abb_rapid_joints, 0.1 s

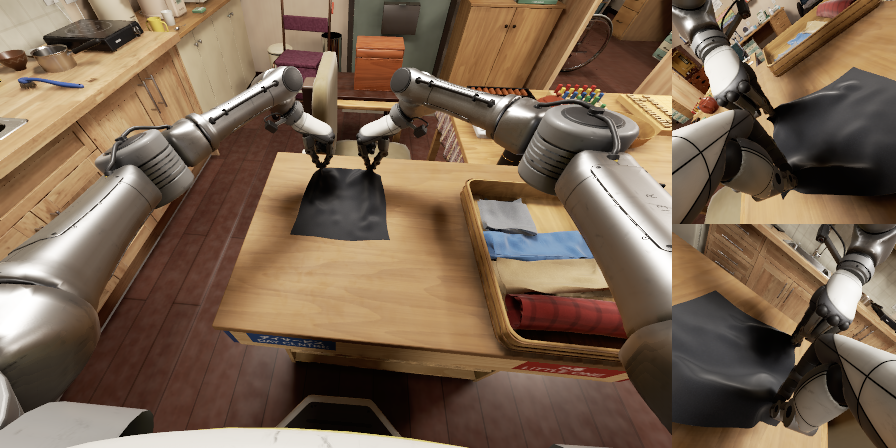R joints 80 29 -74 54 118 -60 -56, 771 -48 68, 0 1 -100, 7 100 1, 0, tips 17 39 134, 19 51 134, 7 49 68, -11 47 60. L joints 69 30 -52 58 98 -71 -54, 770 94 67, 0 -1 -100, -7 100 -1, 0, tips 18 -45 135, 18 -61 135, 7 -49 68, -11 -47 61. Torso joints 680. Base. Camera 134 5 573, 63 4 -78, 7 -100 0
T_ROB_R: MoveAbsJ [79.9,29.3,-74.2,54.2,117.6,-59.5,-56.4], vmax, fine, tool0;
T_ROB_R: g_MoveTo 0.0;
T_ROB_R: Set_thumb [16.6,38.6,134.0];
T_ROB_R: Set_index [18.8,51.2,134.4];
T_ROB_R: Set_middle [7.1,48.7,67.5];
T_ROB_R: Set_ring [-10.8,46.8,60.3];
T_ROB_L: MoveAbsJ [69.2,30.3,-51.8,58.1,98.1,-70.9,-54.1], vmax, fine, tool0;
T_ROB_L: g_MoveTo 0.0;
T_ROB_L: Set_thumb [17.6,-45.4,134.6];
T_ROB_L: Set_index [17.9,-60.6,135.1];
T_ROB_L: Set_middle [6.9,-48.6,67.5];
T_ROB_L: Set_ring [-10.9,-46.7,60.5];
Set_torso [680.2];
Set_base [0.0,0.0,0.0];

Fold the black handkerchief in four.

T_ROB_R: MoveAbsJ [81.5,31.0,-76.5,56.7,119.8,-58.6,-55.3], vmax, fine, tool0;
T_ROB_R: Set_thumb [21.6,76.6,115.4];
T_ROB_R: Set_index [26.8,16.4,111.7];
T_ROB_R: Set_middle [7.1,48.2,67.9];
T_ROB_R: Set_ring [-10.8,46.1,60.6];
T_ROB_L: MoveAbsJ [69.6,31.4,-51.7,60.3,98.1,-71.7,-52.2], vmax, fine, tool0;
T_ROB_L: Set_thumb [22.6,-83.5,113.8];
T_ROB_L: Set_index [24.6,-26.0,115.2];
T_ROB_L: Set_middle [6.9,-48.6,67.8];
T_ROB_L: Set_ring [-10.9,-46.8,60.6];
Set_torso [681.2];
Set_base [0.0,0.1,0.0];
